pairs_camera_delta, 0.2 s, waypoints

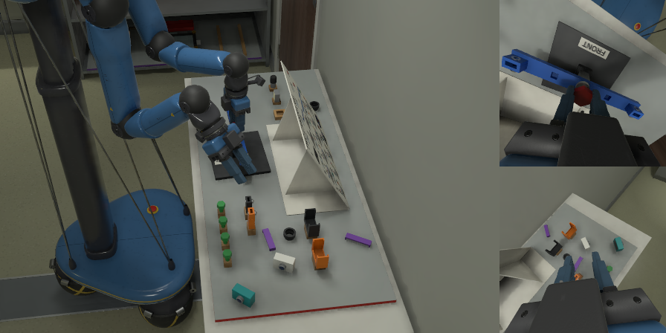R -11 19 1489, 55 80 23, -58 56 -59, 33. L -40 -132 1864, 0 71 70, -43 -63 65, 30. Base. Camera 1348, 0 -72 -70

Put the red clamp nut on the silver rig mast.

R: position x=+0 y=+0 z=+0 | L: position x=+0 y=+1 z=+2 rotation rx=-0.1 ry=+20.2 rz=+19.7 grip=-11 | base forward=+0 left=+0 turn_left=+0.0
